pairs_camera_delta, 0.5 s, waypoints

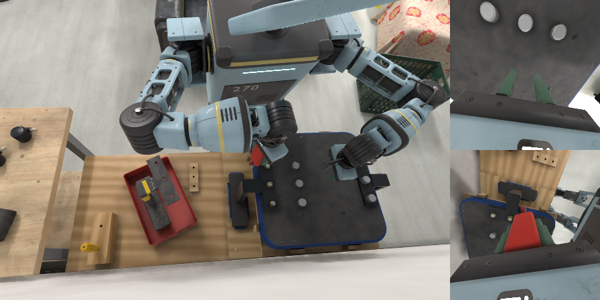R 108 15 747, -8 39 92, -50 -81 31, 42. L 367 80 869, -8 40 91, -7 -92 40, 37. Base. Camera 1836, 7 -40 -91

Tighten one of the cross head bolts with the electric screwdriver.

R: position x=+65 y=-16 z=+11 rotation rx=+0.5 ry=-0.8 rz=-2.5 grip=-10 | L: position x=+0 y=+0 z=+0 rotation rx=-0.2 ry=+0.3 rz=+0.4 | base forward=+0 left=+1 turn_left=+0.0
